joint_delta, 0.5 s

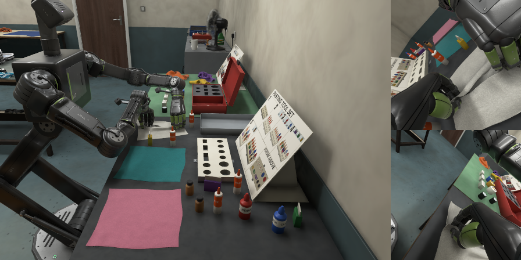R joints 54 9 -72 103 61 -69 -8, 335 138 15, 1 1 -100, -1 100 1, 0, tips 17 46 121, 21 60 125, 5 57 124, -12 55 122, -28 57 109. L joints 57 41 -59 85 96 -72 -59, 498 152 14, 4 -2 -100, 0 100 -2, 2, tips 17 -46 121, 21 -64 125, 4 -63 124, -12 -60 122, -28 -62 109. Torso joints 359. Base. Camera 594 -1122 620, 1 90 -44, 100 0 2

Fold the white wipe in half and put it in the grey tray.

R541489528525531452533500t500506498i500491497m500498499r500501500l500500500 L538511515529511457542498t500495498i500506498m501504500r500501500l500501500
